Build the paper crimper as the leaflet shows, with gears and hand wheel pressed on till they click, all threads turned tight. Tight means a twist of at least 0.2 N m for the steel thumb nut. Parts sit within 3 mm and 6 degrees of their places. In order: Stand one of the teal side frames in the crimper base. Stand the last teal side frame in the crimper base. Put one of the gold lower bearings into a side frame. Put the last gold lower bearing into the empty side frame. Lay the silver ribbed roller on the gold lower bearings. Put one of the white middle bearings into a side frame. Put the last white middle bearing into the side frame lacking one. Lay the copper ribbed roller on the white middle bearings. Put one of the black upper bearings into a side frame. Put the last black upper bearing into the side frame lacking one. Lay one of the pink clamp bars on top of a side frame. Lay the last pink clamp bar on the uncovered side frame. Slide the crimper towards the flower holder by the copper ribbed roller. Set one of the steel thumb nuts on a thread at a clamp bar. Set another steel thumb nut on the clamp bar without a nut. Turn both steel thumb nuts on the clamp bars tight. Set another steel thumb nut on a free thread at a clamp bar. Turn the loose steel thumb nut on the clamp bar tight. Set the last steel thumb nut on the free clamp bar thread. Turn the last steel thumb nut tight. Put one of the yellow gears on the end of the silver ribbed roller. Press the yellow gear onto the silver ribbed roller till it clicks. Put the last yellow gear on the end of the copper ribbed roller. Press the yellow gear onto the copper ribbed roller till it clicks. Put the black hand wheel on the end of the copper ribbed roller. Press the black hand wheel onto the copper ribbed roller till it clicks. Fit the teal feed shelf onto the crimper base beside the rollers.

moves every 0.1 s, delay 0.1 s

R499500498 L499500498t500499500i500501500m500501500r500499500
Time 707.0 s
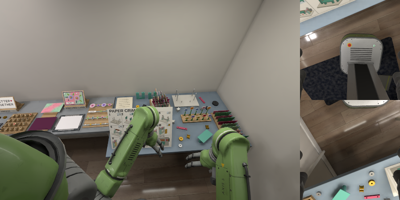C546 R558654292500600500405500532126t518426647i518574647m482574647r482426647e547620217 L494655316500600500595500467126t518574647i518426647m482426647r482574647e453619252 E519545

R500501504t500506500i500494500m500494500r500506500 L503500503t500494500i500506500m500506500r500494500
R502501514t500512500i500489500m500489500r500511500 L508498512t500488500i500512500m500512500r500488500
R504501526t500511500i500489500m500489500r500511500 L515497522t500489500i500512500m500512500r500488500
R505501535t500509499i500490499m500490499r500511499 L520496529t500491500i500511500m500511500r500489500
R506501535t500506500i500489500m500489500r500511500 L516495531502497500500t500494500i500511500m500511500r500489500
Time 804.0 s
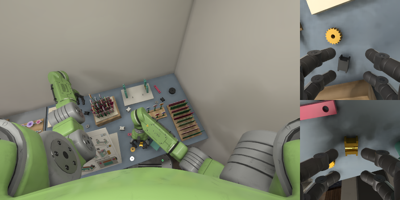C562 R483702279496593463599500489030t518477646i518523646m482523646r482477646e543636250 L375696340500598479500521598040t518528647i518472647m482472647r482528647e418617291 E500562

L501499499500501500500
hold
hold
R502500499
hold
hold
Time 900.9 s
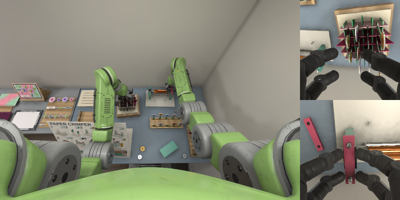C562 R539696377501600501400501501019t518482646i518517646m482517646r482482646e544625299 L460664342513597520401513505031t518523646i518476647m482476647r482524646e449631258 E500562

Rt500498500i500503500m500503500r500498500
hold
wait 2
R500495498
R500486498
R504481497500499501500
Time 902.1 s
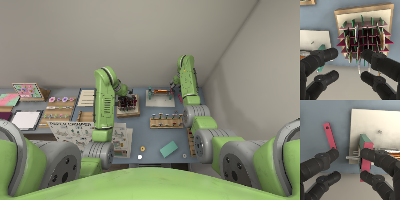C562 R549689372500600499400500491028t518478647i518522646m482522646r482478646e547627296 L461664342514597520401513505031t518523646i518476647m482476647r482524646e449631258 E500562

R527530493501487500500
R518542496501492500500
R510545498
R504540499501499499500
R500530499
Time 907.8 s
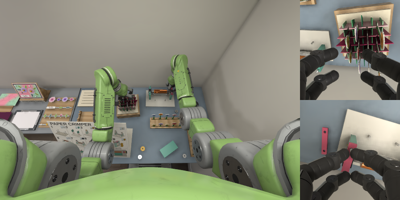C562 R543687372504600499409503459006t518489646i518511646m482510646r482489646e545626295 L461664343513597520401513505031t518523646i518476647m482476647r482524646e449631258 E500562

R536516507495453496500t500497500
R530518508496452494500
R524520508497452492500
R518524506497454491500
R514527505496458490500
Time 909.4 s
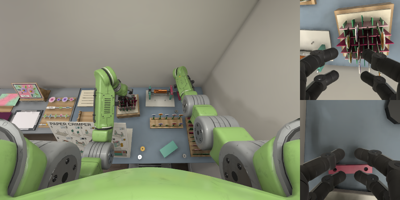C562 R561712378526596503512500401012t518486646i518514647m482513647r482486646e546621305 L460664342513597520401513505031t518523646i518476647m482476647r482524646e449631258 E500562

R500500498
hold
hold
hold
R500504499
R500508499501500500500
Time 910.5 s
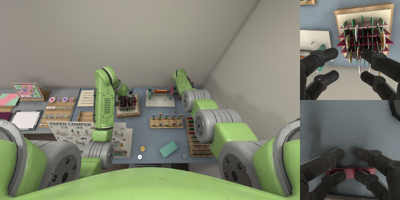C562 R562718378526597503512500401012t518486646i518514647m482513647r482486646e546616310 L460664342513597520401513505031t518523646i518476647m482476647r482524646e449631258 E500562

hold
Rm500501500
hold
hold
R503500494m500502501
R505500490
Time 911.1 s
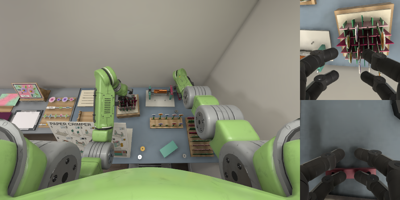C562 R562718378525597503512500401012t518486646i518514647m482513646r482486646e547616310 L460664342513597520401513505031t518523646i518476647m482476647r482524646e449631258 E500562

R508500486r500499501
R509500485
R509500485
R509501485
R509501486r500501500
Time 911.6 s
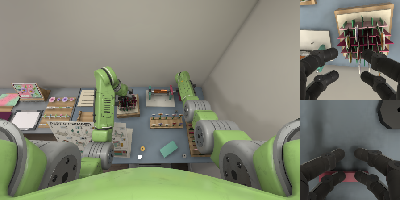C562 R565718373525597504512501401012t518486646i518514647m482514647r482485647e548625301 L460664343513597520401513505031t518523646i518476647m482476647r482524646e449631258 E500562

R509501486
R509500486
R509500486
R508500488
R506500490
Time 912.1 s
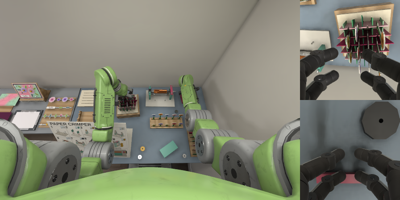C562 R570718366525597503512500401012t518486646i518514647m482515647r482486647e550631291 L460664343513597520401513505031t518523646i518476647m482476647r482524646e449631258 E500562

hold
R501498498m500499500
R500494499
R500489498
R500487499
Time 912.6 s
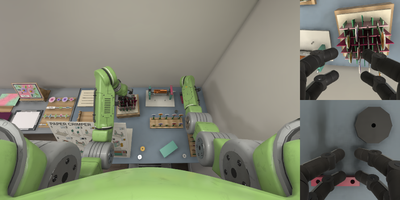C562 R571717365526597503512500401012t518486646i518514647m482514647r482486647e550632289 L460664342513597520401513505031t518523646i518476647m482476647r482524646e449631258 E500562

R500489499
R500493499
hold
hold
hold
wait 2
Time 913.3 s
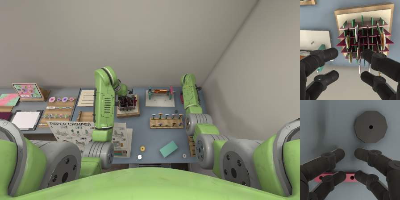C562 R571713365526597503512500401012t518486646i518514647m482514647r482486647e550632288 L460664343513597520401513505031t518523646i518476647m482476647r482524646e449631258 E500562

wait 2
R499499499501501500500
R499496500501504501500
R498493500501510502500
R495495502503522504500
R493501504505533506500
R493503505505541507500
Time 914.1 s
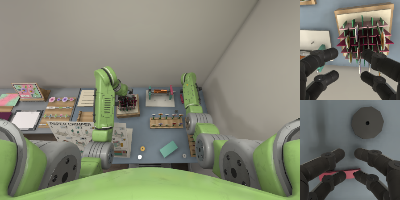C562 R570712366522598501489504401012t518486646i518514647m482514647r482486647e551631291 L460664343513597520401513505031t518523646i518476647m482476647r482524646e449631258 E500562

R494503505505545507500
R494503504505547507500
R494503503505547507500
R494503503505543506500
R494503503505539505500
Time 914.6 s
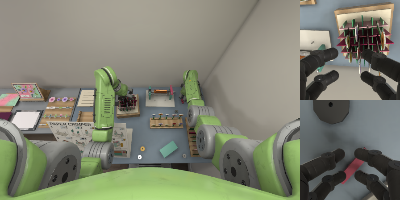C562 R566714368508600497419505441012t518486646i518514647m482514647r482486647e553628296 L460664342513597520401513505031t518523646i518476647m482476647r482524646e449631258 E500562

R494503503504533505500
R495502503503526504500
R496502502501518503500
R497501500501512502500
R499500500501506501500
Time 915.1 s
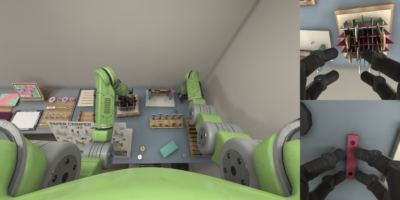C562 R563716370501600500401501486012t518486646i518514647m482514647r482486647e554627298 L460664342513597520401513505031t518523646i518476647m482476647r482524646e449631258 E500562

hold
hold
hold
Rt500495500i500506500m500506500r500494500
Rt500492500i500508500m500508500r500492500
hold
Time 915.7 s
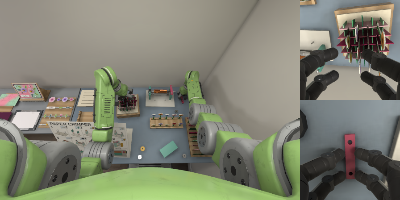C562 R563716370500600500401500490014t518485646i518515647m482515647r482485647e554627298 L460664342513597520401513505031t518523646i518476647m482476647r482524646e449631258 E500562

hold
hold
hold
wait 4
R500504499
R499510499499500501500
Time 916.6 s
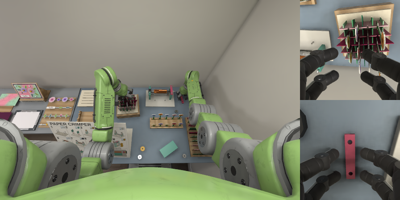C562 R563716370500600500401500489028t518478646i518522647m482522647r482478647e554627297 L460664342513597520401513505031t518523646i518476647m482476647r482524646e449631258 E500562

R499511498
R500508499500500500500
hold
hold
R500499498
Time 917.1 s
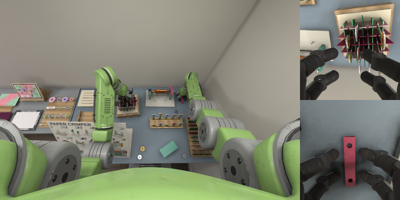C562 R563721370500600500401499490028t518478646i518522647m482522647r482478647e554625301 L460664342513597520401513505031t518523646i518476647m482476647r482524646e449631258 E500562

hold
hold
hold
Rt500505500i500495500m500494500r500506500
hold
Rt500505500i500495500m500494500r500506500
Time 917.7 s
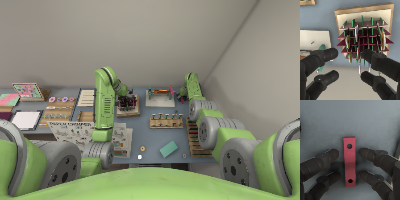C562 R563721370500600500401500490023t518480646i518520647m482520647r482481647e554625301 L460664342513597520401513505031t518523646i518476647m482476647r482524646e449631258 E500562

Rt500505500i500494500m500494500r500506500
Rt500505500i500495500m500494500r500506500
Rt500505500i500494500m500494500r500506500
Rt500502499i500496498m500495498r500505498
Rt500507497i500489495m500487494r500512494
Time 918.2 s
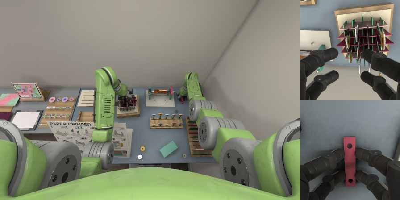C562 R563721370500600500401500490012t518486647i518514647m482514648r482486648e554625301 L460664342513597520401513505031t518523646i518476647m482476647r482524646e449631258 E500562

Rt500511494i500482491m500480490r500519490
Rt500513494i500481491m500479490r500521490
Rt500511495i500484493m500481491r500519491
Rt500504498i500491496m500489495r500512495
Rt500505498i500489495m500487494r500514494
Rt500506498i500488495m500486494r500515494
Rt500507497i500487494m500485493r500516493
R499497497i500486494m500484492r500518492
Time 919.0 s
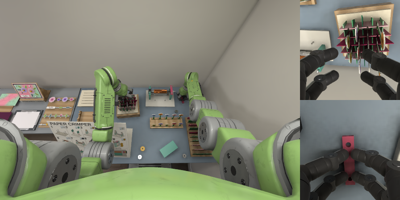C562 R563720371500600500401500489001t518491644i518509645m482509645r482489646e554625301 L460664343513597520401513505031t518523646i518476647m482476647r482524646e449631258 E500562

R499488497
R499475499t500508496i500486493m500484492
R498465500
R490457501
R478450504499501501500
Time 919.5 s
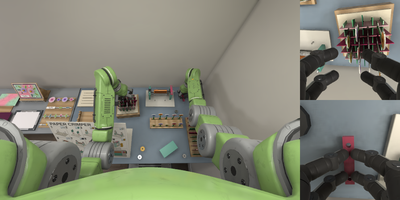C562 R561707371500600500401500490001t518491644i518509645m482509645r482489646e553628295 L460664342513597520401513505031t518523646i518476647m482476647r482524646e449631258 E500562

R465450508498502502500
R453456511498502503500
R445465512497503503500
R440473512497503503500
R438483509498503503500
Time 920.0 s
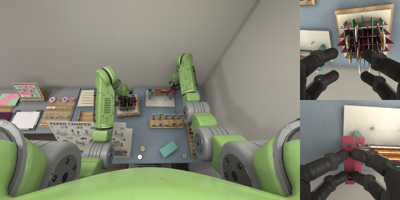C562 R540687376496600497400496494001t518491644i518509645m482509645r482489646e546624299 L460664343513597520401513505031t518523646i518476647m482476647r482524646e449631258 E500562

R436493506500504502500
R438500503501504500500
R443505500502504498500
R451508497503503497500
R461509495503503497500
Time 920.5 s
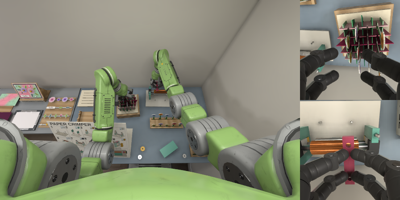C562 R508686378497600498400497500001t518491644i518509645m482509645r482489646e532618305 L461664342513597520401513505031t518523646i518476647m482476647r482524646e449631258 E500562

R472507495503502498500
R483506497
R493505497
R499502499
hold
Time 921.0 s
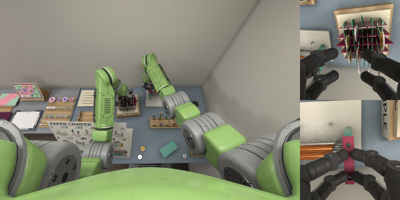C562 R497690377500600501400499502001t518491644i518509645m482509645r482489646e525616304 L461664342513597520401513505031t518523646i518476647m482476647r482524646e449631258 E500562

R501499499
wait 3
R501499499
hold
hold
R501501499502500497500
R501504499503500495500
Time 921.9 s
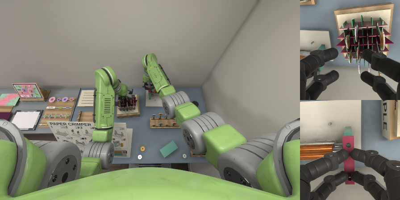C562 R497690377500600501400500502001t518491644i518509645m482509645r482489646e525617304 L461664342513597520401513505031t518523646i518476647m482476647r482524646e449631258 E500562

R500505498
R500505499
R501505499
R501505499
R501504499
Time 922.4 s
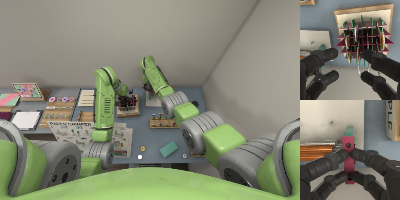C562 R497693377504600504400504502001t518491644i518509645m482509645r482489646e524617304 L461664342513597520401513505031t518523646i518476647m482476647r482524646e450631258 E500562

R501503499
R501502499
R501503499
R501505499
R501507499
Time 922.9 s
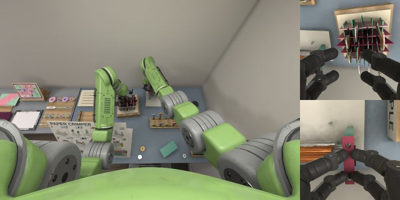C562 R497695377504600503400504502001t518491644i518508644m482508645r482489646e523616305 L461664343513597520401513505031t518523646i518476647m482476647r482524646e449631258 E500562

hold
hold
hold
R501502499
R502498498
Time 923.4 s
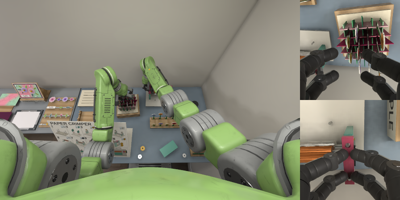C562 R497695378504600504400504503001t518491644i518508644m482508645r482489646e523616306 L460664343513597520401513505031t518523646i518476647m482476647r482524646e449632259 E500562

R501497498
hold
hold
hold
R501499499
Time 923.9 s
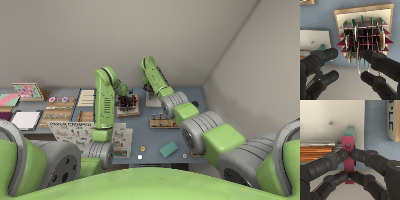C562 R497694377504600504400504502001t518491644i518508644m482508645r482489646e524617304 L460664342513597520401513505031t518523646i518476647m482476647r482524646e449631258 E500562

hold
hold
hold
R501500499
R501502499
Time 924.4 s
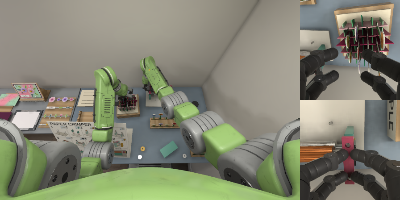C562 R497694377504600503400504502001t518491644i518508644m482508645r482489646e524616304 L461664342513597520401513505031t518523646i518476647m482476647r482524646e449631258 E500562

R501503499
R501503499
R501504499
hold
R501502499
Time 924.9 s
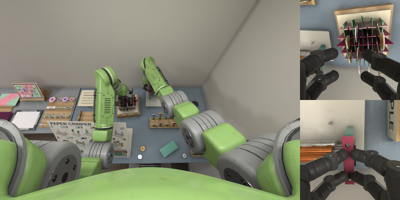C562 R497695378504600504400503502001t518491644i518508644m482508645r482489646e523616306 L461664343513597520401513505031t518523646i518476647m482476647r482524646e449631259 E500562

R502501498
R501502499
hold
R501503498
hold
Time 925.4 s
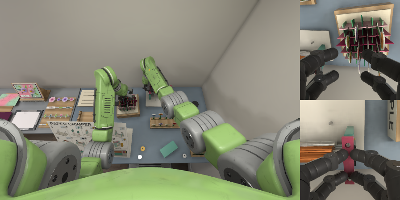C562 R497695378504600504400504502001t518491645i518508644m482508645r482489646e523616305 L461664343513597520401513505031t518523646i518476647m482476647r482524646e449631258 E500562

R501502498
hold
R500501497
R500501498
R500500498
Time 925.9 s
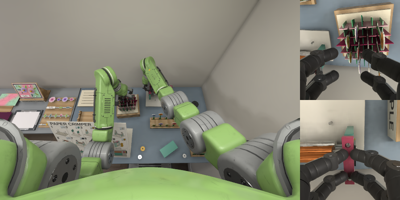C562 R497694377504600504400504502001t518491645i518508644m482508645r482489646e524617304 L461664343513597520401513505031t518523646i518476647m482476647r482524646e449631258 E500562

R501497500
R501498499
R501501499
R501503499
R501503499
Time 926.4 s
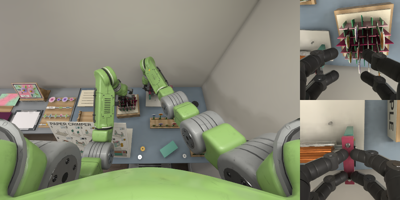C562 R497695377504600504400504502001t518491645i518508644m482508645r482489646e524616304 L461664342513597520401513505031t518523646i518476647m482476647r482524646e449631258 E500562

R501503499
R501503499
R501503499
R501504499
R501504498
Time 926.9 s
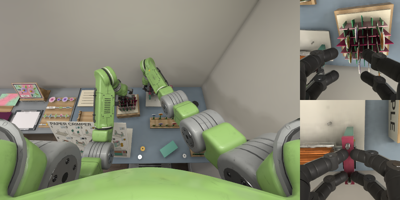C562 R497697377504600504400504502001t518491644i518508644m482508645r482489646e523616306 L461664343513597520401513505031t518523646i518476647m482476647r482524646e449631258 E500562

R501504498500500499500
hold
R501504498499501499500
R502503498499501499500
R502503497499500498500
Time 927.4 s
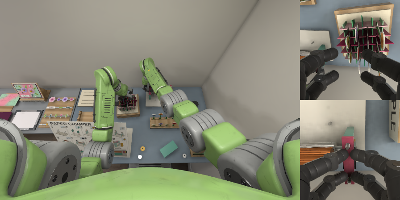C562 R497697378505600503400505503001t518491644i518508644m482508645r482489646e522615307 L461664343513597520401513505031t518523646i518476647m482476647r482524646e449631259 E500562

R500500500500500500500
hold
hold
hold
hold
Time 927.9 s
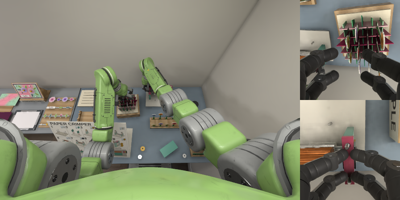C562 R497696378506600503400506503001t518491644i518508644m482508645r482489646e522614306 L460664343513597520401513505031t518523646i518476647m482476647r482524646e449631258 E500562

R501499499501499501500
R501498499502498501500
hold
R500499499
hold
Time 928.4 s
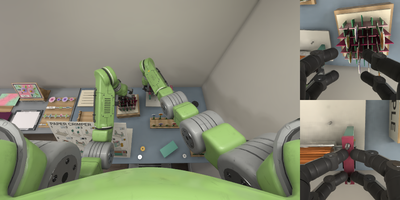C562 R497696377505600505400505502001t518491644i518508644m482508645r482489646e523617304 L461664343513597520401513505031t518523646i518476647m482476647r482524646e449631258 E500562

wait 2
Rt500507497i500489495m500487494r500516492
Rt500499500i500498499m500497498r500506497
Rt500491502i500509502m500509501r500494500
Rt500488502i500513502m500513501r500490500
Rt500488502i500514503m500514502r500488501
Rt500494500i500508501m500508501r500493500
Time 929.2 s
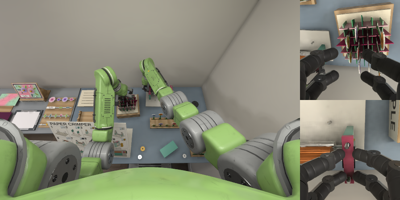C562 R497696377505600505400505502019t518481646i518517646m482517646r482483646e523616304 L461664342513597520401513505031t518523646i518476647m482476647r482524646e449631258 E500562

Rt500498500r500498500
hold
Rt500501500
hold
R501494499
R501485499
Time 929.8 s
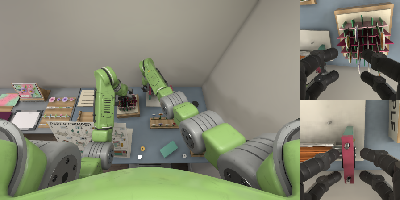C562 R497696377505600505400505502027t518479646i518522646m482522646r482479646e523617304 L461664342513597520401513505031t518523646i518476647m482476647r482524646e449631258 E500562

R504481499499494500500
R508483498498483500500
R513487497496471500500
R518491495495461500500
R520494494495455501500
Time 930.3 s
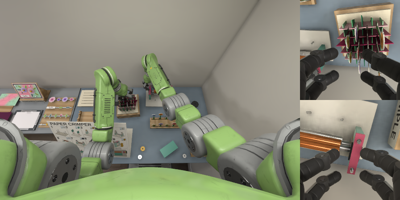C562 R502688376503600502407504464027t518479646i518522646m482522646r482479646e526618303 L461664342514597520401513505031t518523646i518476647m482476647r482524646e449631258 E500562

R521497495496452501500
R521501496498452501500
R522505498499453502500
R521507500499457502500
R520508502500463501500
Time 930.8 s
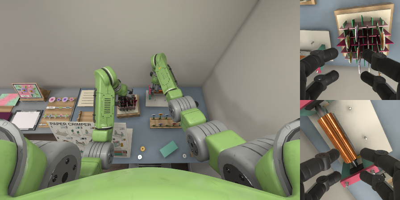C562 R512689375500600499458499409027t518479646i518522646m482522646r482479646e531620301 L460664342513597520401513505031t518523646i518476647m482476647r482524646e449631258 E500562

R517510503501471500500
R513510503501478500500
R508510502501486500500
R504511500
R500508499
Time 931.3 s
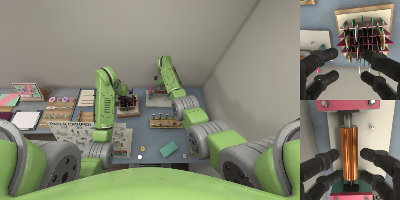C562 R518695377500600500499500400027t518479646i518522646m482522646r482479646e535620302 L460664342513597520401513505031t518523646i518476647m482476647r482524646e449631258 E500562

R500503499
hold
hold
R500505498t500496500i500503500m500503500r500496500
R500512498t500494500i500505500m500505500r500494500
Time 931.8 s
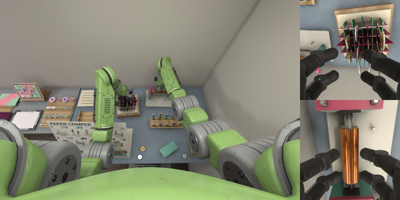C562 R518697377500600500499500400028t518478646i518522646m482522646r482478646e535620303 L460664342513597520401513505031t518523646i518476647m482476647r482524646e449631258 E500562

R500515498m500505500
R500514499
R500513498500499500500
R500510499
R500506498
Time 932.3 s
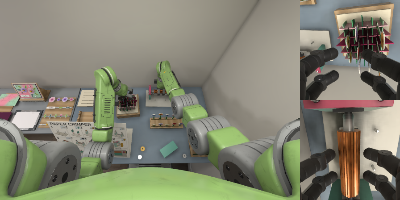C562 R518704377500600500500500400038t518473646i518527646m482527647r482473646e534619304 L460664342513597520401513505031t518523646i518476647m482476647r482524646e449631258 E500562

hold
hold
hold
Rt500504500i500495500m500495500r500504500
hold
Rt500504500m500495500r500504500
